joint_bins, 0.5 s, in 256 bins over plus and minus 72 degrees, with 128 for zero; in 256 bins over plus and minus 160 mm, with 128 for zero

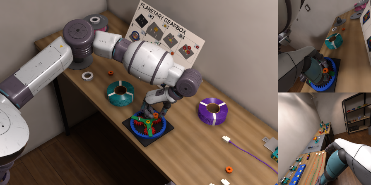R joints 20 104 34 138 -127 90 -27, 646 -414 274, 77 14 -62, 16 -99 -2, 119, tips 21 -14 152, 30 130 154, 6 130 155. L joints 141 29 -112 81 117 -114 -164, 748 186 55, 0 -1 -100, 84 -55 0, 18, tips 22 -38 153, 34 -77 155, 9 -76 154. Torso joints 292. Base. Camera 318 -625 1143, 27 63 -72, 92 -39 0

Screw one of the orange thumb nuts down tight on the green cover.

129 128 128 128 128 128 127 255 128 128 128 128 128 128 128 128 128 127 133 128 117 157 141 182 62 128 133 129 128 122 128 128 123 128 127 128 128 128
